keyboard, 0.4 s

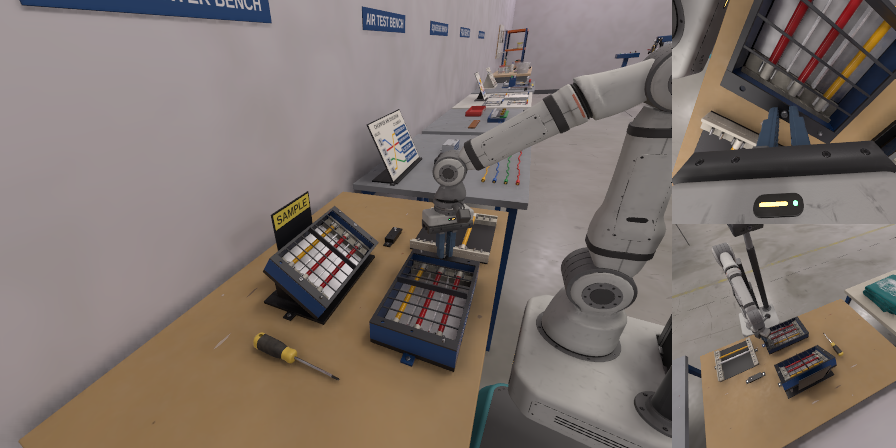R 243 459 686, 1 100 -1, -99 1 -14, 13. Base. Camera 532, -4 46 89, 100 8 0

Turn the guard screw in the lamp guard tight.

> f1 q47
